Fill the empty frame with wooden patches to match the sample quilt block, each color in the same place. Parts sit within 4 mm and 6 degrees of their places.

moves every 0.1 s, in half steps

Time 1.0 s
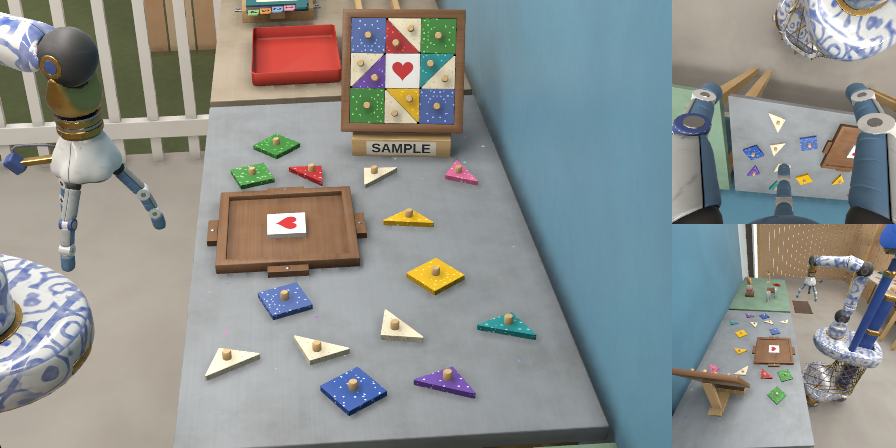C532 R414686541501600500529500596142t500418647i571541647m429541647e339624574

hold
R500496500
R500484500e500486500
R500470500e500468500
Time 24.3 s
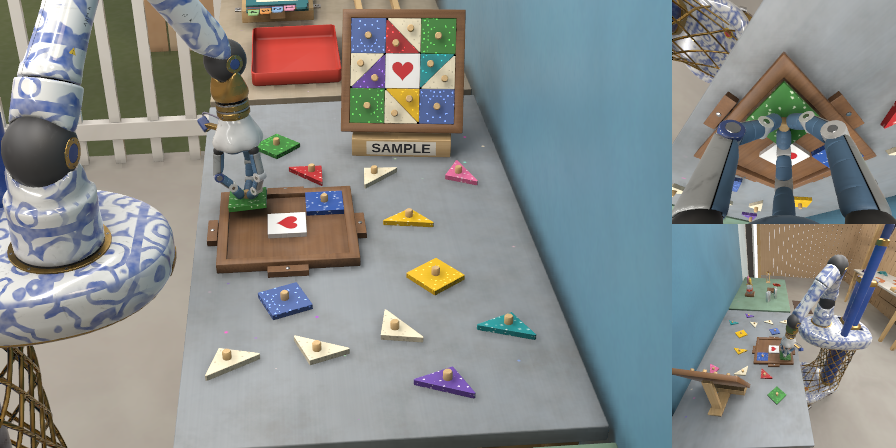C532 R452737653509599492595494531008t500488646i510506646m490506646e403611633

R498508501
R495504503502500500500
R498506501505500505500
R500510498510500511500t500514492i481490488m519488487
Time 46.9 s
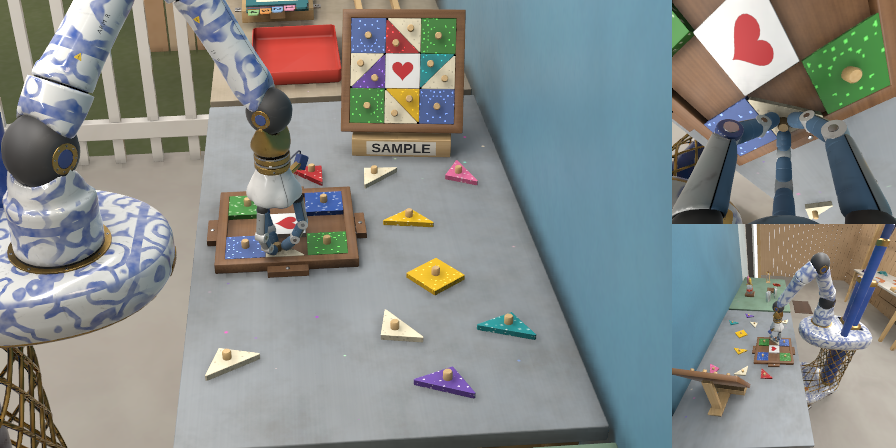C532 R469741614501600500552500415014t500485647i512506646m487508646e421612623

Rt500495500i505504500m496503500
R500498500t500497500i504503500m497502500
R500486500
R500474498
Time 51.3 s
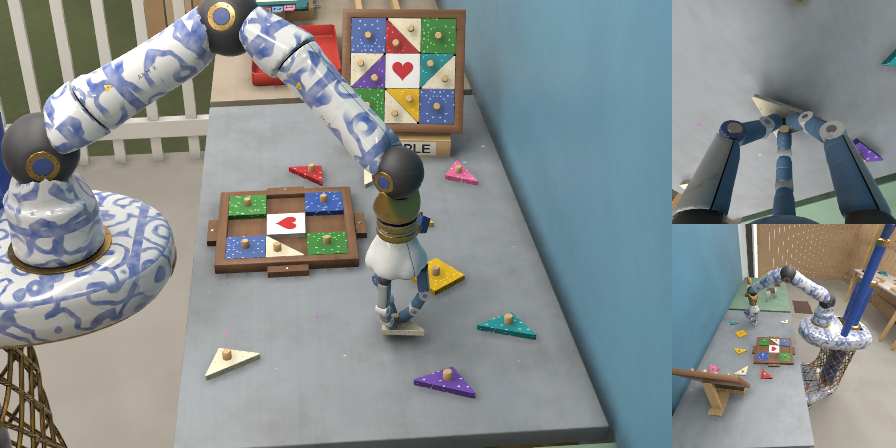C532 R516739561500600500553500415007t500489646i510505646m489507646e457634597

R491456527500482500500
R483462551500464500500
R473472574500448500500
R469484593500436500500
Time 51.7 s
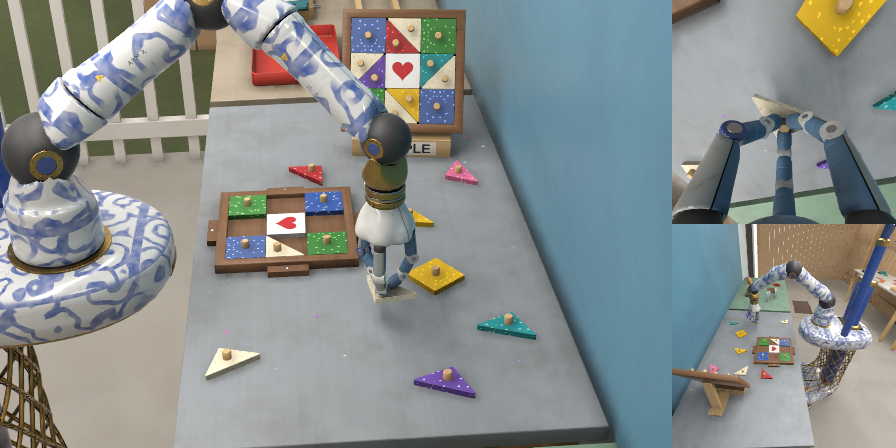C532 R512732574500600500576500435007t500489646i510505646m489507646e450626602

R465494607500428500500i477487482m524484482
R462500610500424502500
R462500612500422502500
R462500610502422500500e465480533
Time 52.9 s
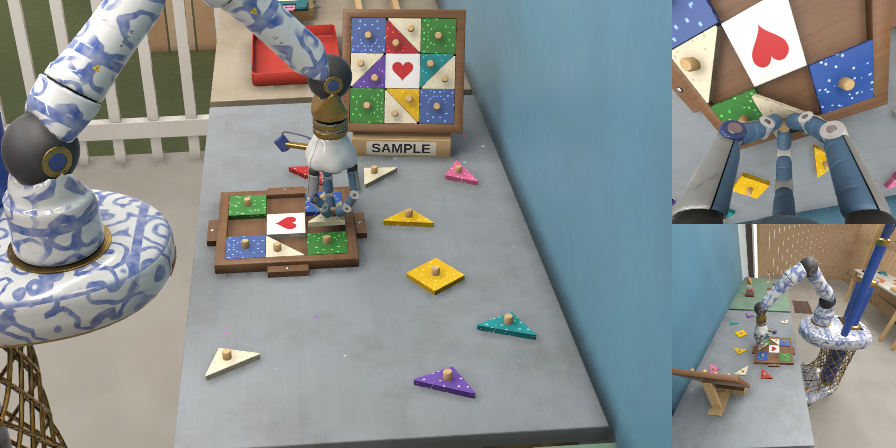C532 R492736634500600500575500566007t500489646i510505646m489507646e434618619

R499510504500496500500
hold
hold
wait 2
R499500498500506500500
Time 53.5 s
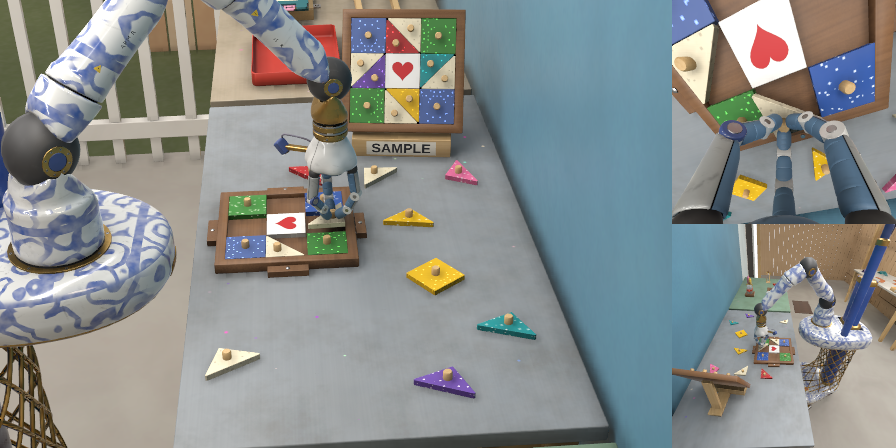C532 R492737634500600500574500567007t500489646i510505646m489507646e434618619

R499502498498512500500
R500504500
R500506500
R500510498
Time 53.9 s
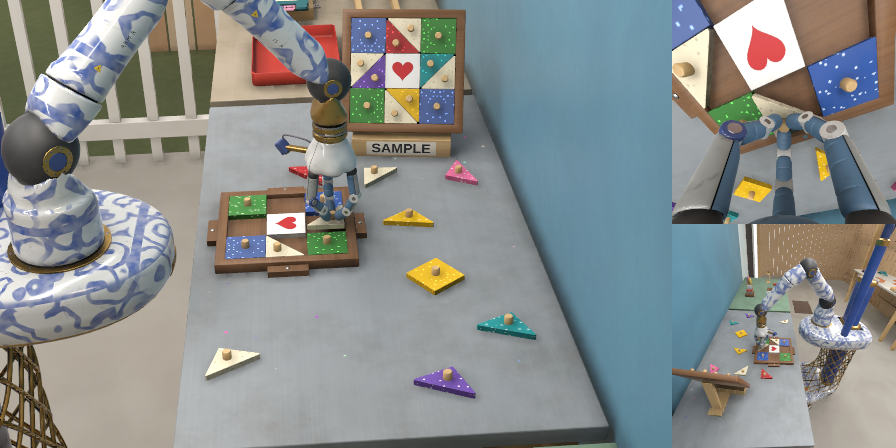C532 R492738634500600499578501563007t500489646i510505646m489507646e434619620

R501514496t499515492i482490488m519487487
R503514497t500505498i493497497m507495497
R503510497t500499500i501500500m499500500
R502506499t500499500i501501500m499501500
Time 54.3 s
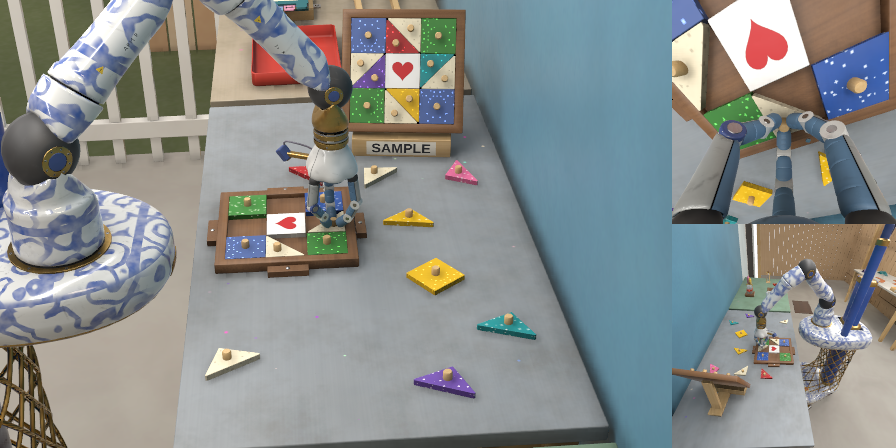C532 R492741633500600499578501563010t500488647i511506646m488507647e436621620

Rt500499499i501501499m499501499
Rt500498499i501501499m498501499
Rt500495500i504502500m496502500
Rt500494500i504503500
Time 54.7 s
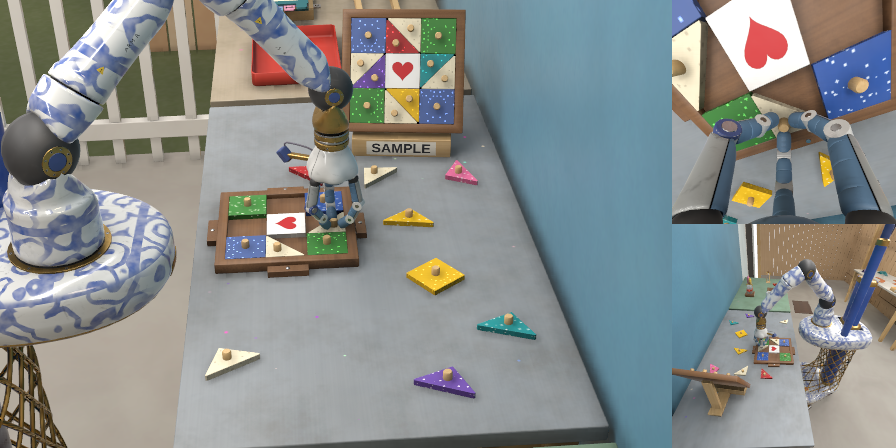C532 R493741633500600499578501563017t500484646i514508646m485509646e436621620

R500494500t500496501i503502501m498501501
R500482500
R504472501
R519468505i501500500
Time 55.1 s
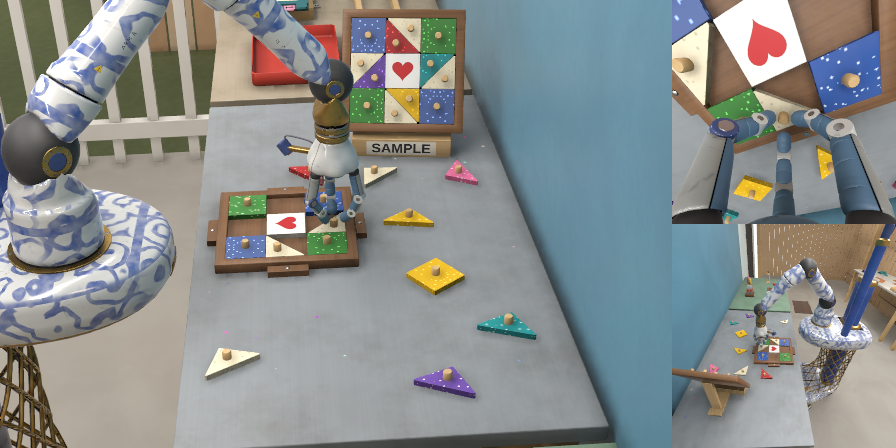C532 R493737633500600499578501563022t500481647i516509647m484509647e435619620

R544470513500498500500
R579482524500496500500
R608494531500494500500e556570514
R619502536502494500500e565590512
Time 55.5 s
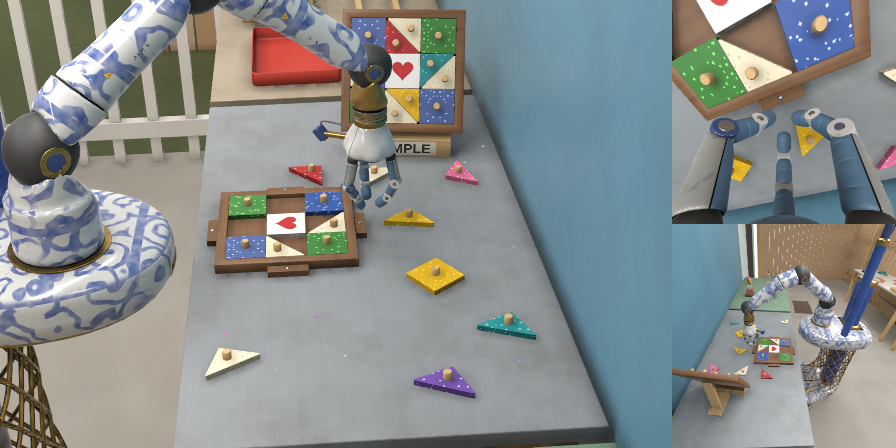C532 R512734639499600499575501566022t500481647i517509646m484509647e442627621

R609504533502494499500
R581510522
R546516513500496498500
R519514507
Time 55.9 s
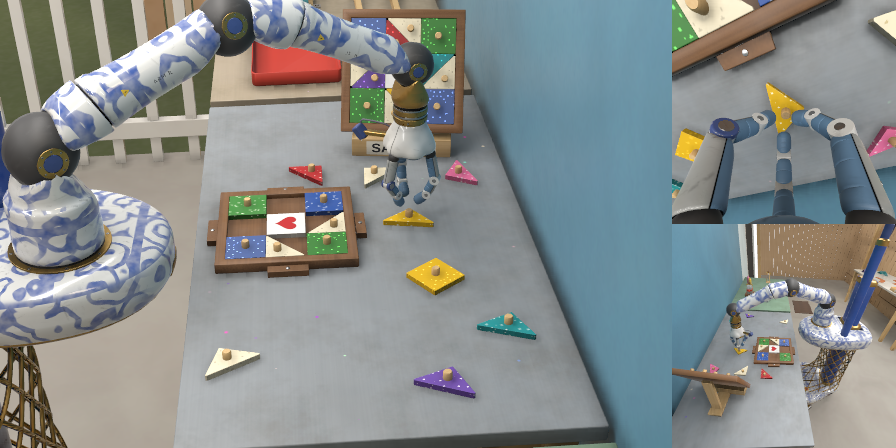C532 R526736643499600499573501568022t500481647i517509646m484509647e453645621

R506508501
hold
hold
R500516500
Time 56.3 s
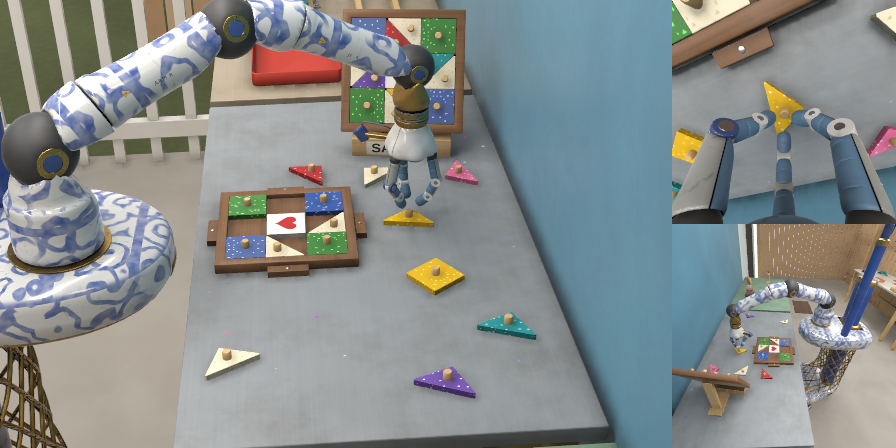C532 R527737644500600500573500568022t500481647i517509646m484509647e453646621

R502534500t500504500i498499500m503499500
R502536500t500506500i496498500m505497500
R500526500t500506500i496498500
R498512500t500506500i496498500m505497500
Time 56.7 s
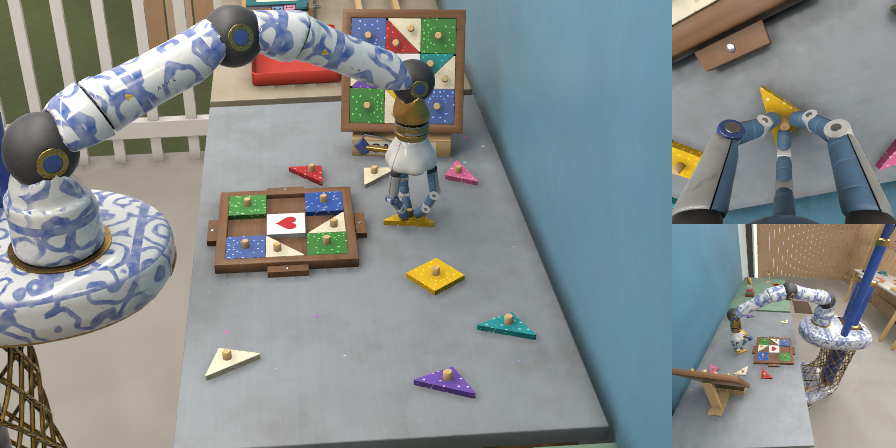C532 R527743644500600500573500568013t500486647i514508647m488507647e455649622

Rt500506500i496498500m505497500
Rt500502500i499500500m501499500
Rt500508495i489494494m510494494
Rt500516490i480488486m520488486
Rt500521486i474484480m526485479
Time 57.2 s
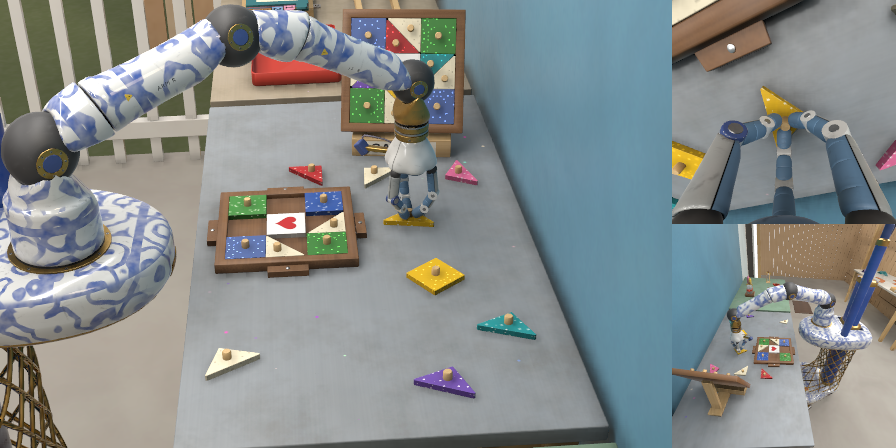C532 R527743643500600500573500568008t500489646i512507646m490506646e455649622

Ri475485481m525486481
Rt500520488
Rt500519488
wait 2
R500488500
R498472500500502500500
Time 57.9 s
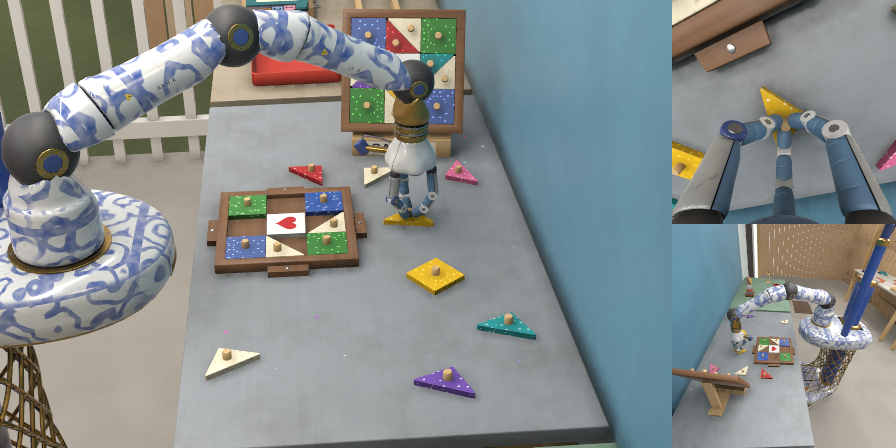C532 R527743644500600500573500568007t500490646i512507646m490506646e454649622

R490458498500510500500
R478454497500520500500
R458458494500536500500
R439470489500554500500
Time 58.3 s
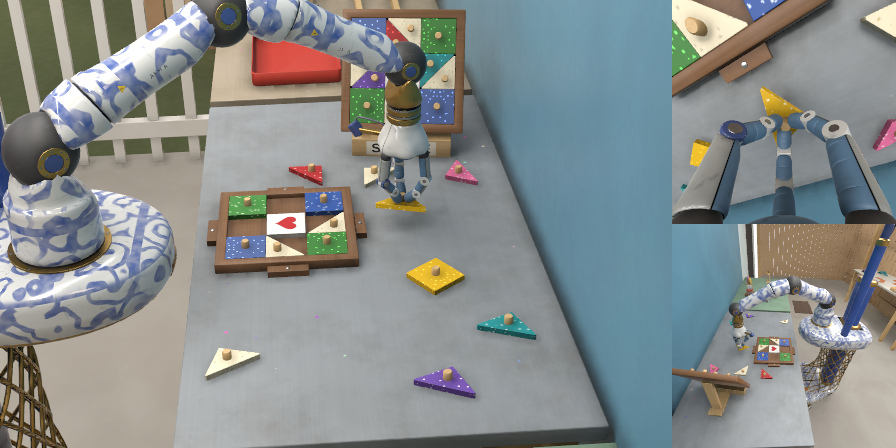C532 R522734643500600500583500556007t500490646i512507646m490506646e449639622

R421482487500570500500
R411494486500578502500e435440523
R409498486500582502500
R409500486500584502500
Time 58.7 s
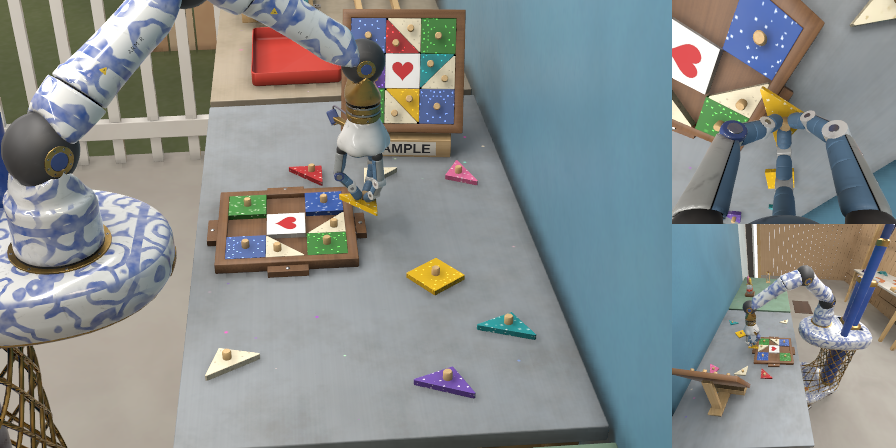C532 R504732640501600501600499503007t500490646i512507646m490506646e436625626

R407500483500584502500
R407500483498582501500
R409500486498580501500
R411500486500582502500e435472515
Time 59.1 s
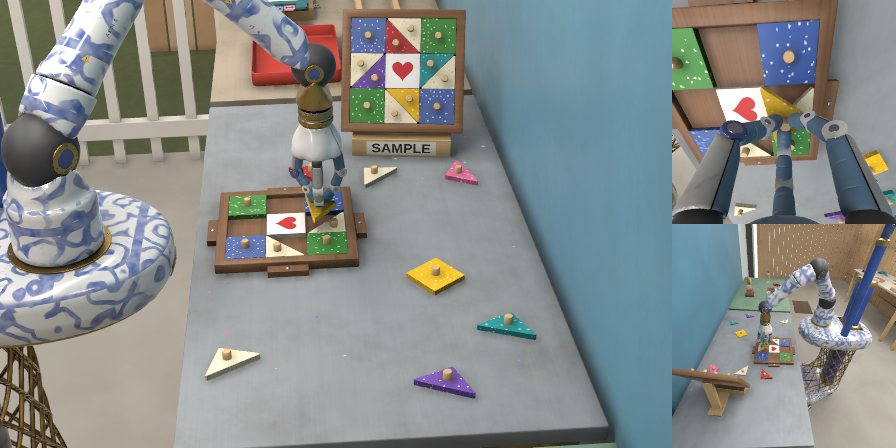C532 R484732636501600500583499444007t500490646i512507646m490506646e421616628

R411500486500582502500
R409500486497580503500
R417504486497574503500
R431512489500564502500
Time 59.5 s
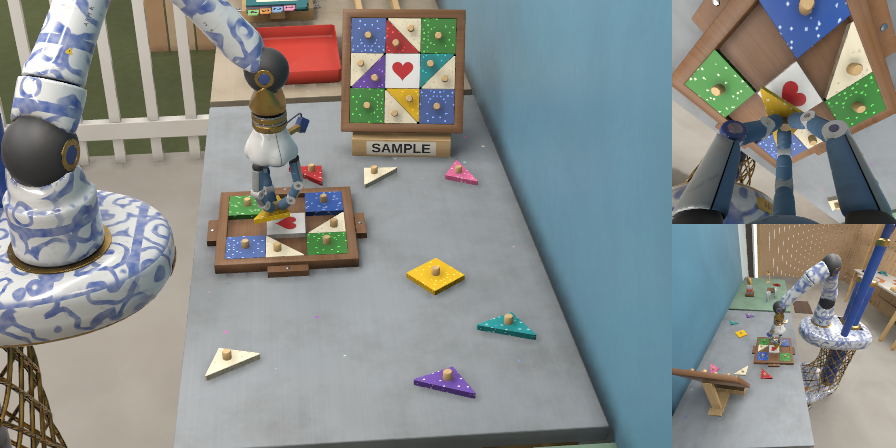C532 R465732633500600500537500407007t500490646i512507646m490506646e408611630

R452520492500544502500
R470522495498528500500
R488516497498512500500
R496508499
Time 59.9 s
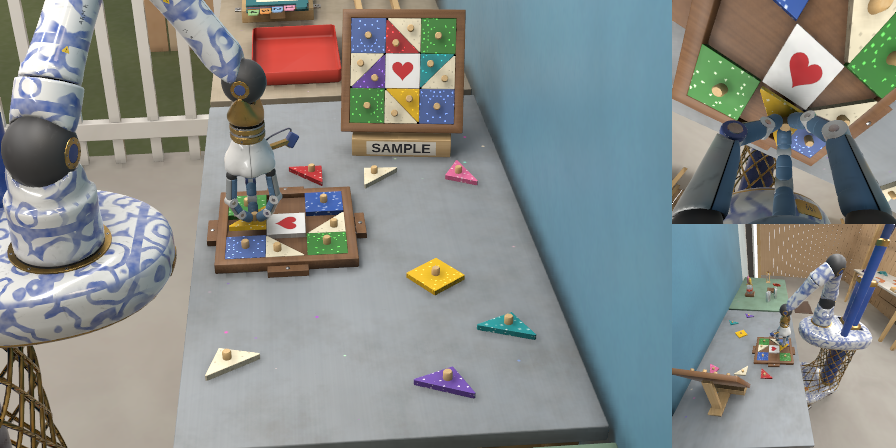C532 R457736632500600500514500401007t500490646i512507646m490506646e405611631

R500504500
hold
hold
hold
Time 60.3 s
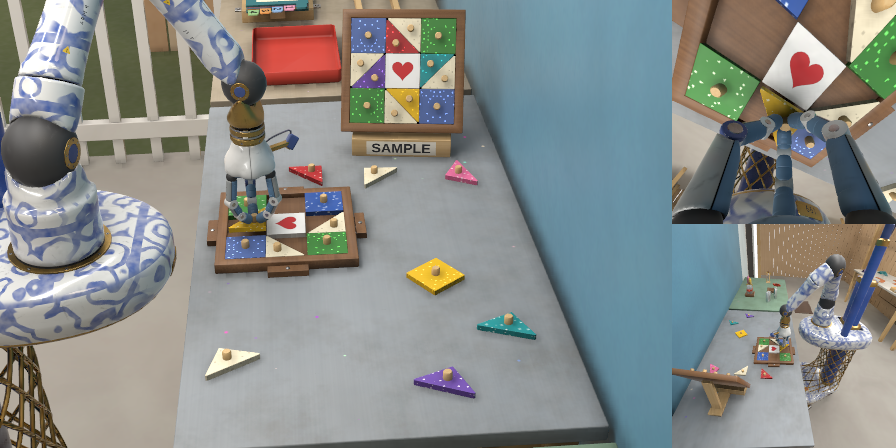C532 R457737632500600500514500401007t500490646i512507646m490506646e405611631

R498504500502502499500
R496508499504504499500
R499512498504502499500
R500516498t500514492i481488487m519490487
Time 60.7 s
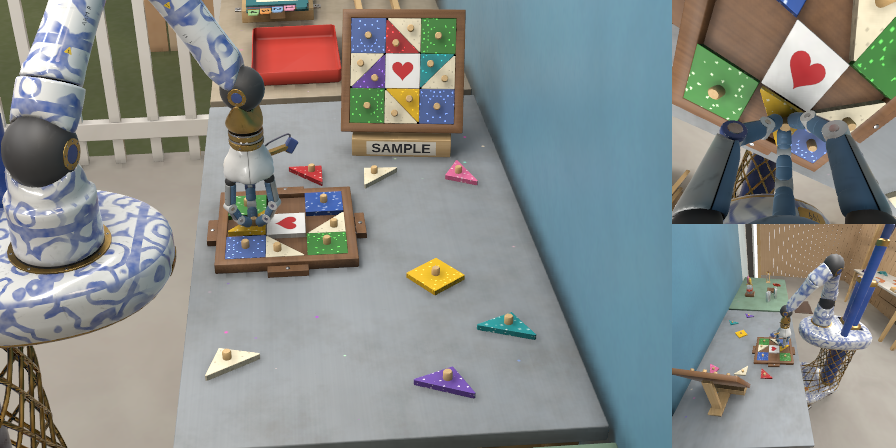C532 R457739632501600502513502401007t500490646i512507646m490506646e407611631

R502514499t500505497i493496496m507496496
R503510497t500499500i501500500m499500500
Rt500499500i501501500m499501500
Rt500499500i501501500m499501500
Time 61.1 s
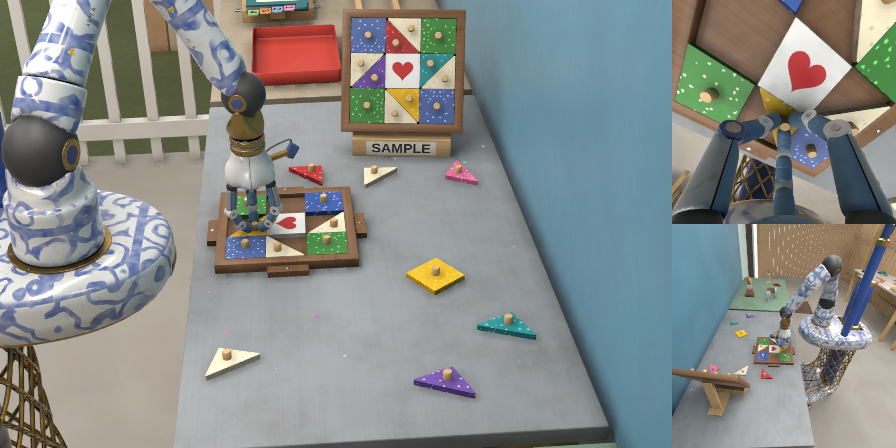C532 R457741631501600502513502401012t500487646i514508646m489507646e409612631

Rt500499500i502501500m498501500
Rt500495500i504502500m496502500
Rt500494500i504503500m495503500
R500496500t500496500
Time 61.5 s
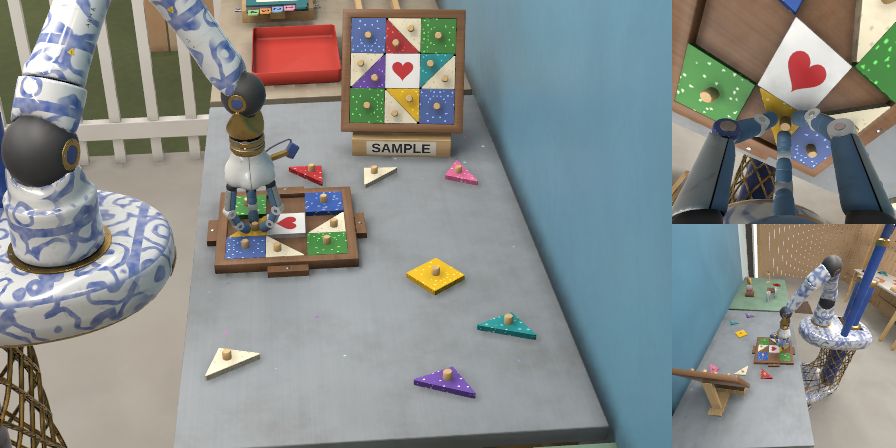C532 R457741631501600502513502401020t500482647i517510646m485509646e409612631

R500484500t500498500
R503472497i499500500
R510466486i499499500
R522470470
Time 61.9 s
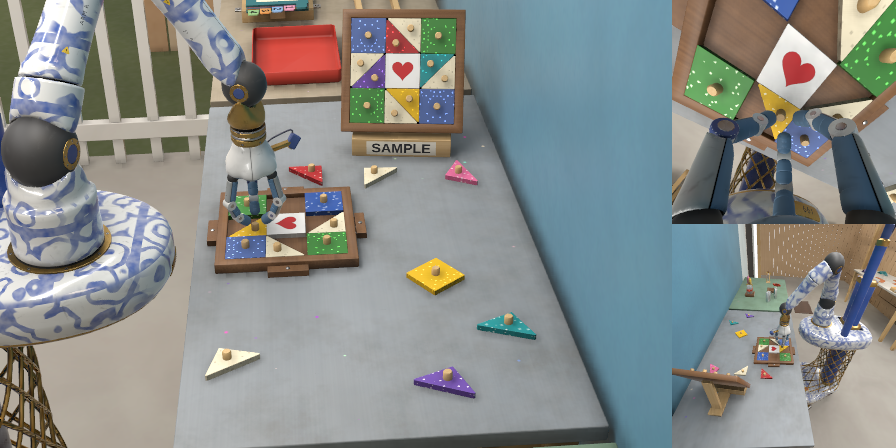C532 R459735629501600502513502401023t500481647i517510646m483510646e406609629

R537484449500502500500e522500487
R555494427
R569500412498502500500
R578500400498504500500
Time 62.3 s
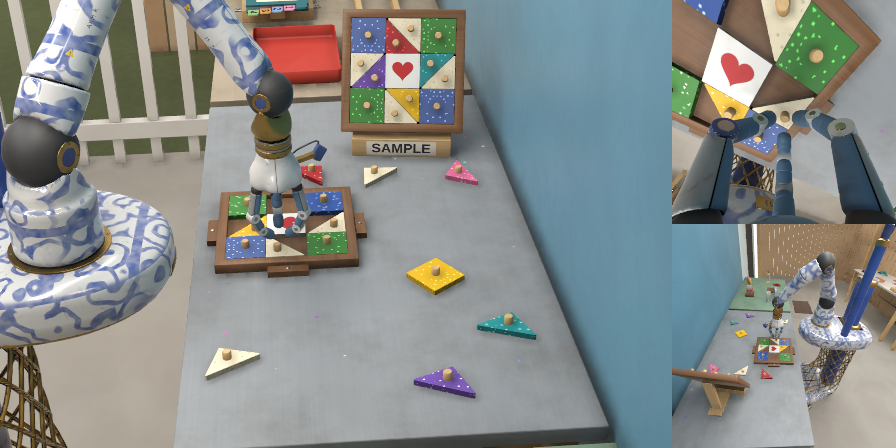C532 R472734613501600502511502401022t500481647i517510646m483510646e415610625

R577500397
R577500396500502500500
R576500399500504500500
R579498398498504500500
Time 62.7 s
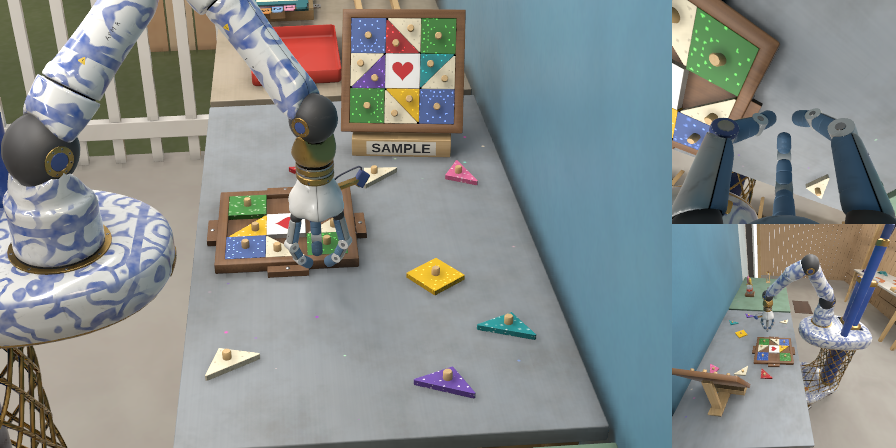C532 R489734590500600502508502400022t500481647i517510646m483510646e432616617

R579498396e571540462
R577500396498502500500
R577500397499504498500
R579500398499504498500
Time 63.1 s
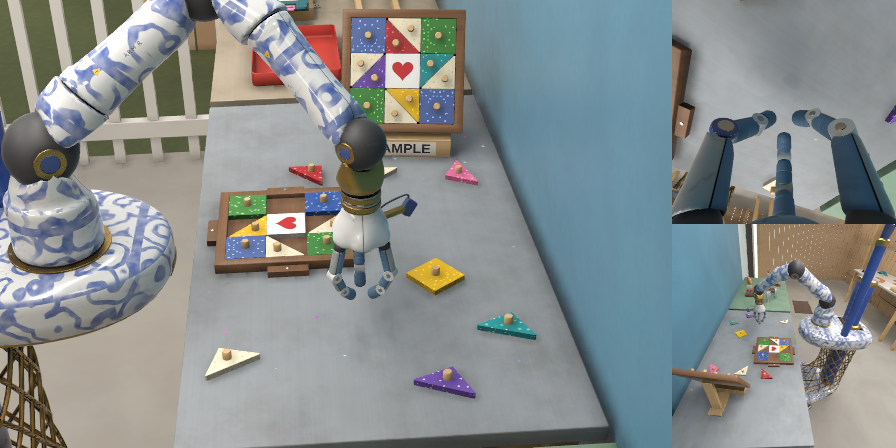C532 R506734568500600501506501400022t500481647i517510646m483510646e447625607

R579498396
R579500396500504498500
R579500398499504498500
R576500401
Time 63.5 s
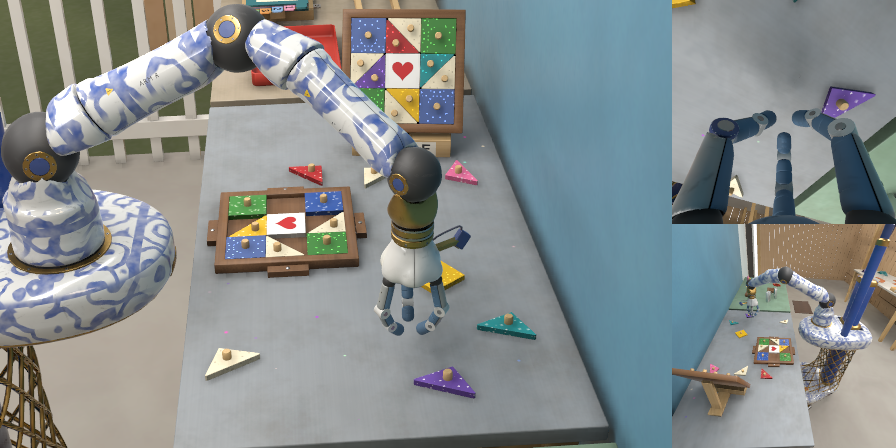C532 R523734545499600500504500400022t500481647i517510646m483510646e460638591

R568498410499502498500
R558502426
R541510450499502498500
R525516473
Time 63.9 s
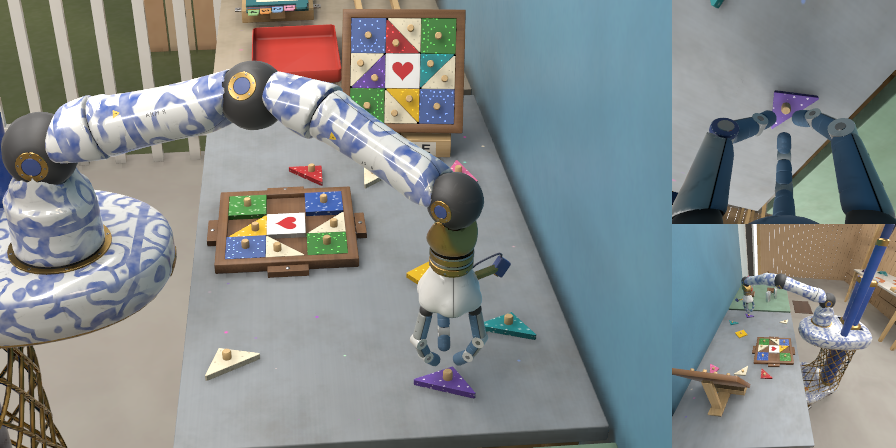C532 R533735531499600500503500400022t500481646i517510646m483510646e466652574

R513512491
hold
hold
R500500502
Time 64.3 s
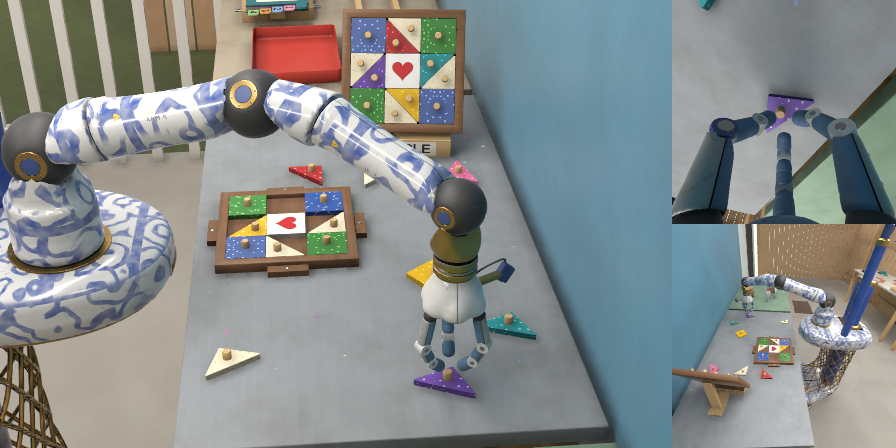C532 R534736530500600500503500400022t500481647i517510646m483510646e467655572

hold
R500506502
R497522503
R497536505t500504500i497498500m503498500
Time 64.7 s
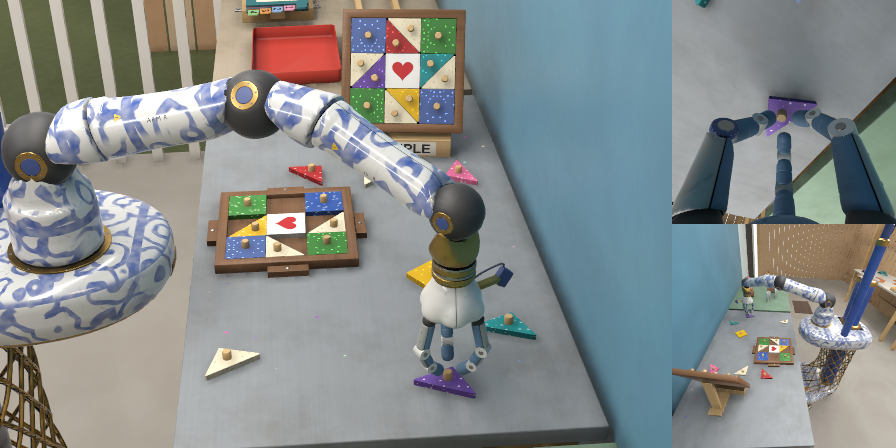C532 R534740530500600500503500400022t500481646i517510646m483510646e467655572

R497534503t500505500i496498500e506520508
R500522500t500505500m504498500
R500510500t500505500i496498500m504498500
Rt500505500i496498500m504498500
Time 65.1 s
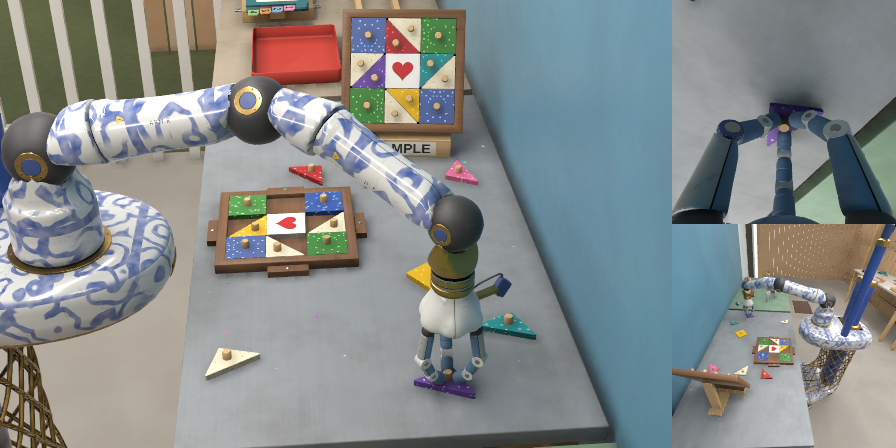C532 R534744531500600500503500400012t500487647i513508646m487508646e468658573

Rt500499500i496498500m504498500
Rt500502499i498499499m502498499
Rt500510495i488493493m512493493
Rt500519490i480489486m520488486
Rt500522487i475486481m525486481
Rt500520488i476486482
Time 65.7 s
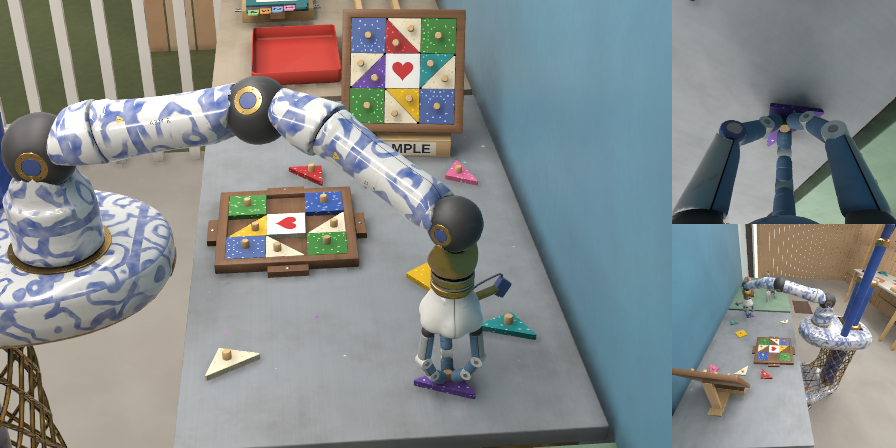C532 R534744531500600500503500400008t500489646i511506646m489507646e468658573

hold
hold
R500488498
R498474501
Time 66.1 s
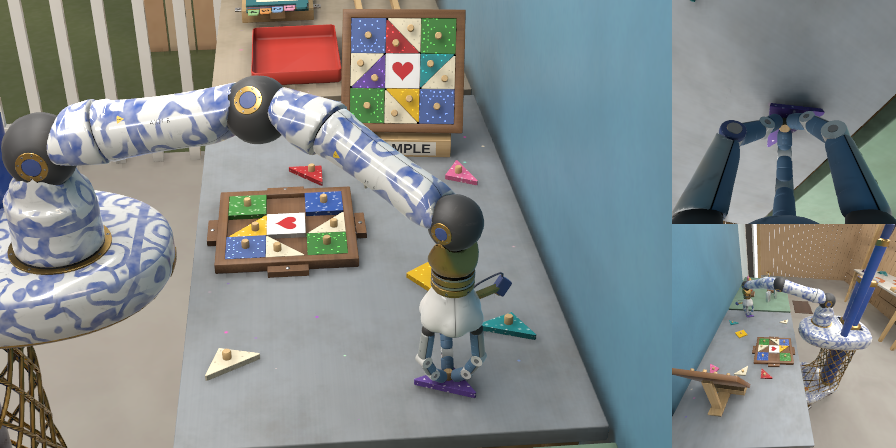C532 R534742531500600500503500400008t500489646i511506646m490507646e467658573

R493458511500492500500
R486452525500482500500
R473458551500468500500m523485483
R458468576500452500500
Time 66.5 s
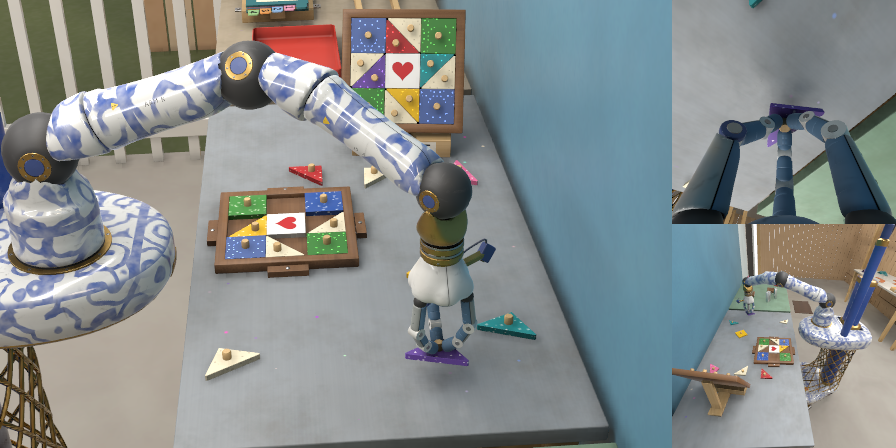C532 R530733538501600500521500402008t500489646i510506646m490507646e465647580

R447482596501438502500
R439494606501430502500
R438500608500428502500e454434569
R437500612500424502500e449440564
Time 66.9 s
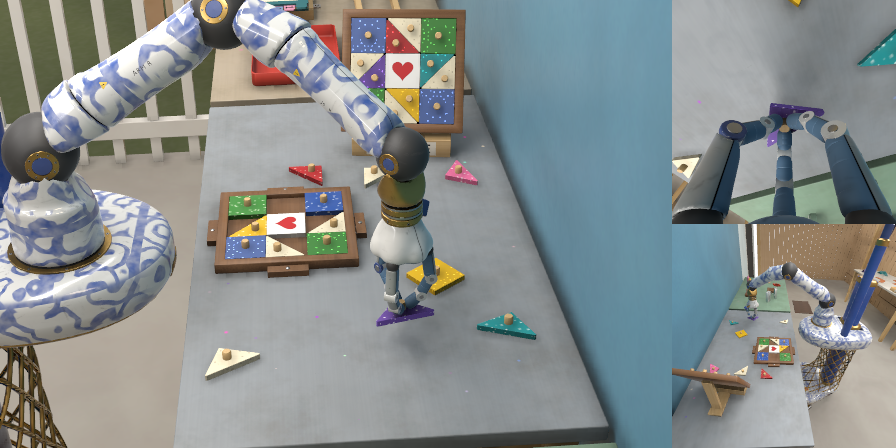C532 R517732561501600500567499426008t500489646i510506645m489507646e455631595

R439500613500426502500e448446551
R437500612501426502500e446448542
R438500610501426502500e448454535
R440500609501428502500e447460530
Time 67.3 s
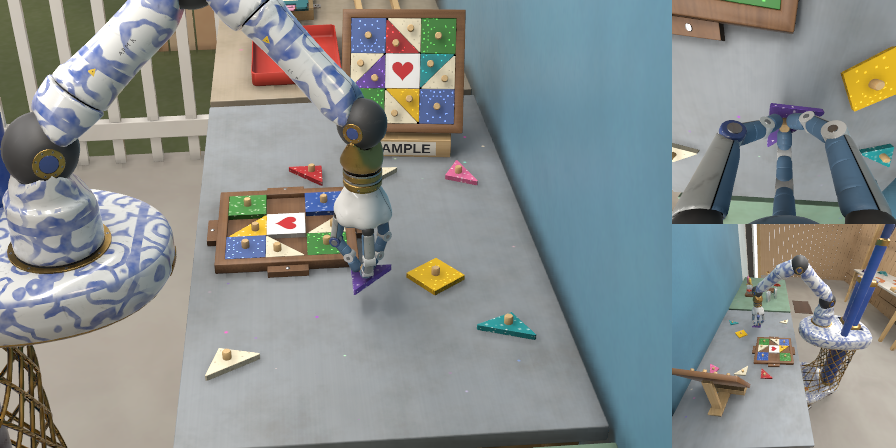C532 R503732585500600500596500473008t500489646i510506645m489507646e444619605

R440498609502428500500e448466528
R440498609500428500500e451470525
R438500610500426502500e455474524
R441500607501428502500e459480523
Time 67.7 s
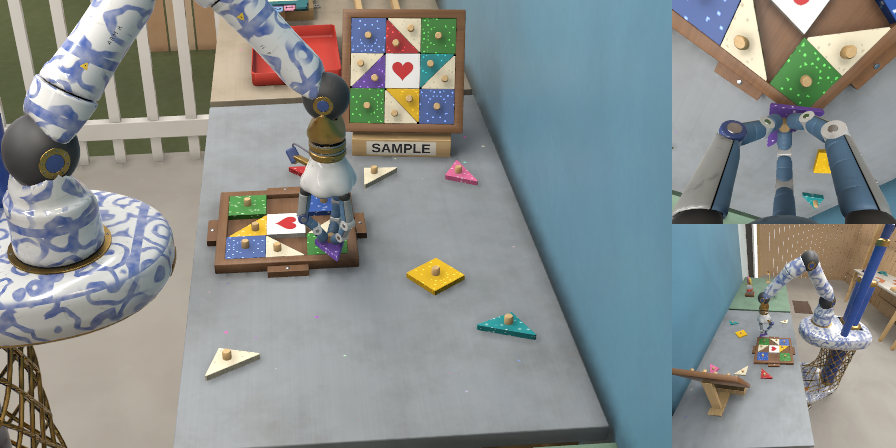C532 R490732609500600500596500528008t500489646i510506645m489507646e432612610

R440500609502428500500
R438500608500428500500
R440498609500428502500
R443500607501428502500
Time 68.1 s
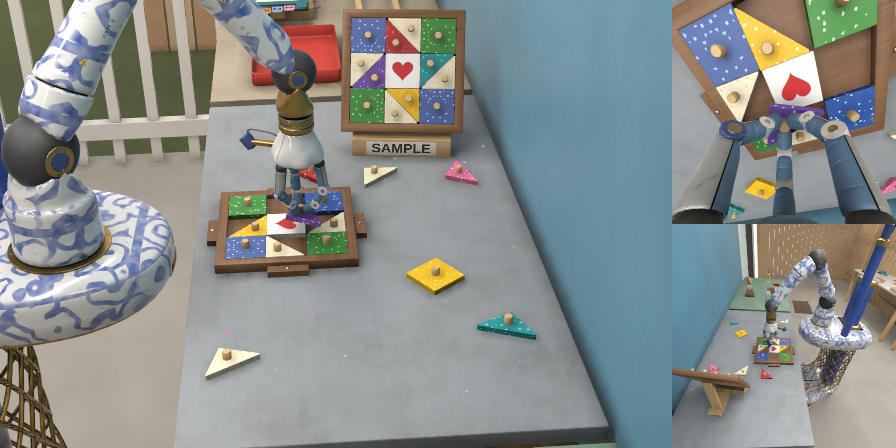C532 R477732633500600499568500574008t500489646i510506645m489507646e424609616

R447506598502434500500
R453512583502444500500
R467518558502462500500
R482520533500478500500
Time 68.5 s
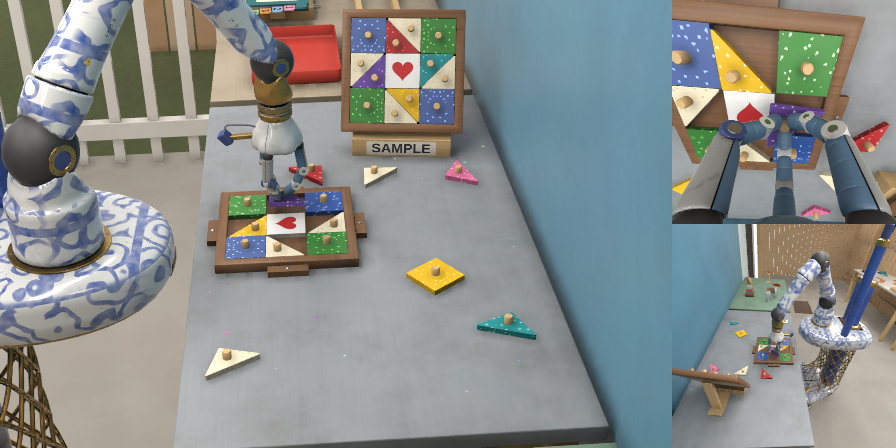C532 R468735649500600500537500593008t500489646i510506645m489507646e421611620

R492516515500490500500
R497510505502496500500t500519489i476487483m523484482
hold
hold
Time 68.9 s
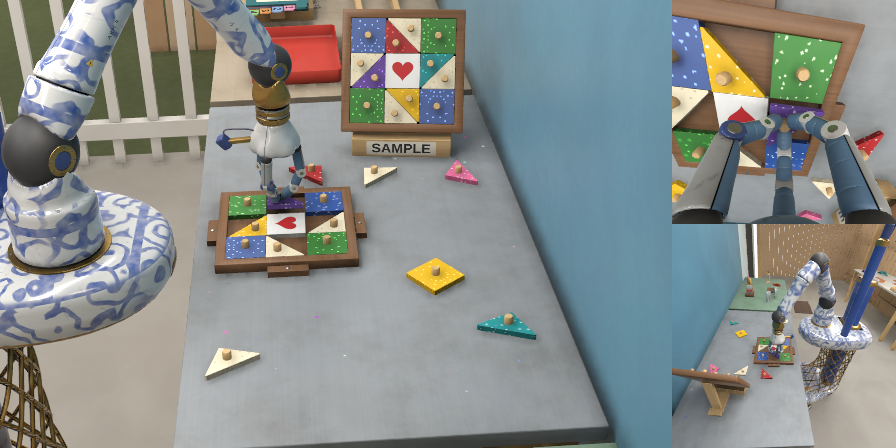C532 R467737650500600500534500594007t500489646i510506645m489507646e422612622

hold
R499504498
R499508496500502502500
R499512498
R499516498t500515492i482490488m518488488
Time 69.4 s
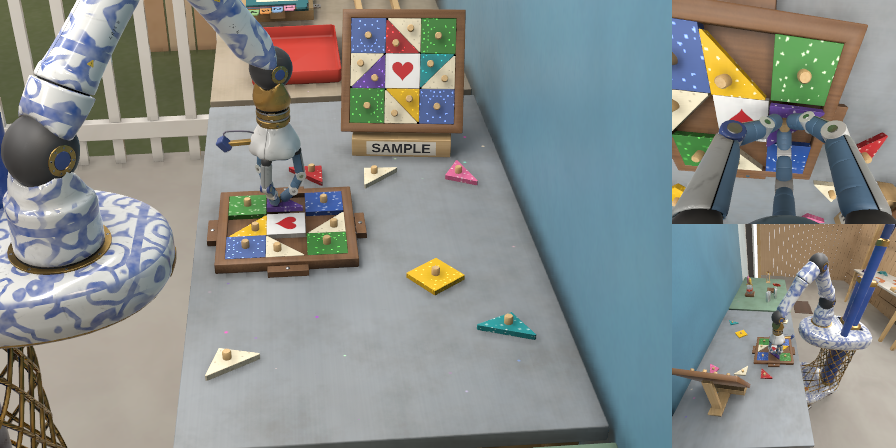C532 R467739650499600500534500594007t500489646i510506645m489506646e423613622

R497514495t500505498i493496497m507496497
R497510495t500499500i501500500m499500500
R499506498t500499500i501501500m499501500
Rt500498499i501501499m499501499
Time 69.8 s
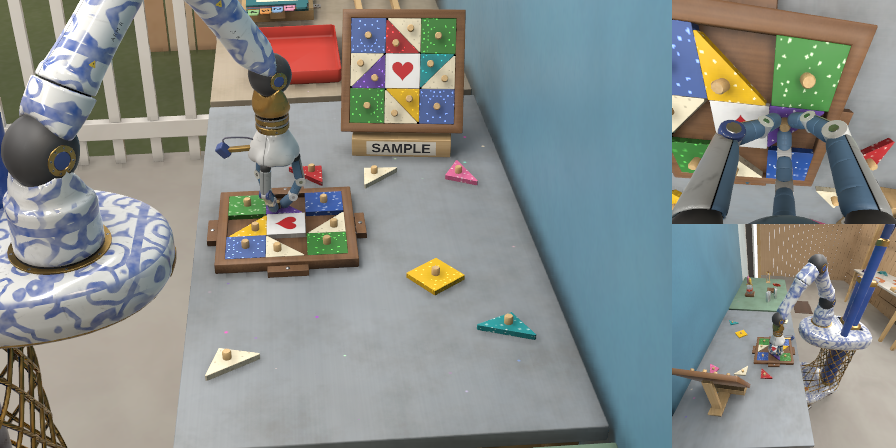C532 R466741649499600500534500594012t500487646i512507646m488508646e424614623

Rt500498499i501501499m498501499
Rt500496500i503502500m497501500
Rt500497500i503502500m497501500
R500496500i502501500m499500500
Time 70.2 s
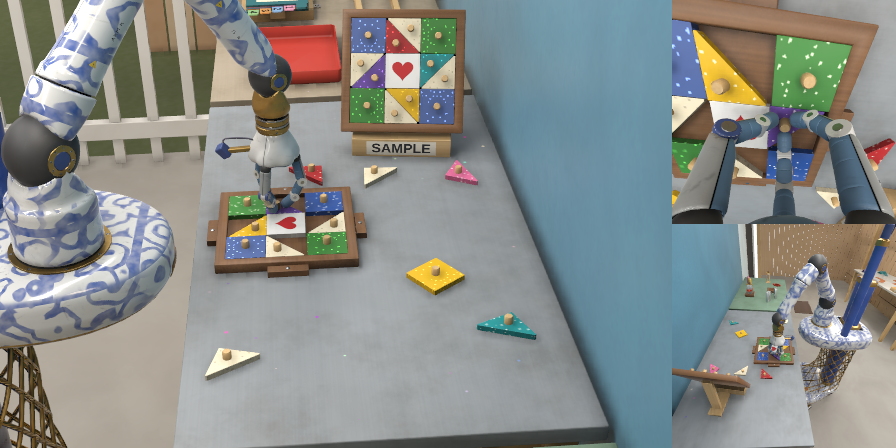C532 R466741649499600500534500594017t500484646i515509646m485509646e424614623

R500486500t500498500i501500500m499500500
R502474500i501500501m499500501
R510466509t500498501
R524468518
